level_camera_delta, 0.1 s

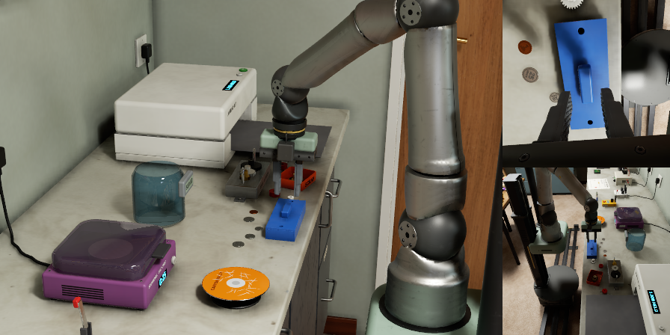R 80 670 1596, 0 100 0, 98 0 -21, 30. Camera 752, 0 36 93, 100 -1 0

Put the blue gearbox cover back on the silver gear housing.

R500506500500500500500
